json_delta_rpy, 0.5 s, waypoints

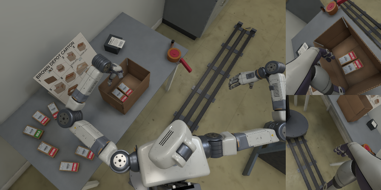R 380 -546 234, -4 -17 -98, 23 96 -17, 96, tips 15 -12 123, 21 106 124, 4 107 125, -12 107 122, -28 104 102. L 537 206 267, -20 20 -96, -68 67 28, 81, tips 15 1 124, 24 -95 125, 6 -95 126, -10 -40 66, -22 -39 59. Base. Camera 8 160 1227, 39 -10 -92, -17 -98 3

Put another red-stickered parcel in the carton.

{"right": {"position": {"x": -0.1, "y": -0.1, "z": 0.0}, "rotation": {"roll": -0.1, "pitch": 0.0, "yaw": 0.0}, "thumb": {"thumb_x": 0.0, "thumb_y": -0.2, "thumb_z": 0.4}, "index": {"index_x": -0.1, "index_y": 0.4, "index_z": 0.6}, "middle": {"middle_x": -0.1, "middle_y": 0.3, "middle_z": 0.0}, "ring": {"ring_x": 0.1, "ring_y": 0.0, "ring_z": 0.0}, "little": {"little_x": -0.6, "little_y": -0.1, "little_z": 0.3}}, "left": {"position": {"x": -125.0, "y": 126.6, "z": -10.1}, "rotation": {"roll": -3.6, "pitch": -3.5, "yaw": 5.8}, "middle": {"middle_x": 0.0, "middle_y": -0.1, "middle_z": 0.0}, "ring": {"ring_x": 0.0, "ring_y": 0.0, "ring_z": 0.1}, "little": {"little_x": 0.5, "little_y": -0.7, "little_z": -0.5}}}
